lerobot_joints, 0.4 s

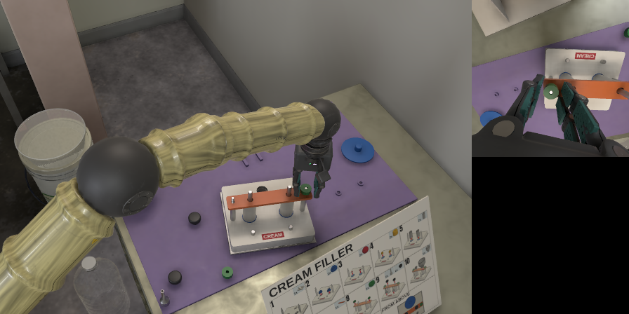R joints 129 10 0 65 -7 -64 136, 937 -345 151, 0 0 -100, -64 77 0, 35. Torso joints 520. Base. Camera 306 -736 1132, 45 45 -77, 71 -70 0
{"j1.pos": 129.1, "j2.pos": 9.6, "j3.pos": 0.4, "j4.pos": 65.1, "j5.pos": -7.1, "j6.pos": -63.8, "j7.pos": 135.8, "grip.pos": 31, "t1.pos": 519.5, "forward.pos": 0.0, "left.pos": 0.0, "turn_left.pos": 0.0}

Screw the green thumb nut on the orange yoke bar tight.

{"j1.pos": 129.9, "j2.pos": 13.9, "j3.pos": 7.7, "j4.pos": 64.2, "j5.pos": -16.0, "j6.pos": -66.7, "j7.pos": 106.1, "grip.pos": 31, "t1.pos": 518.8, "forward.pos": 0.0, "left.pos": 0.0, "turn_left.pos": 0.0}
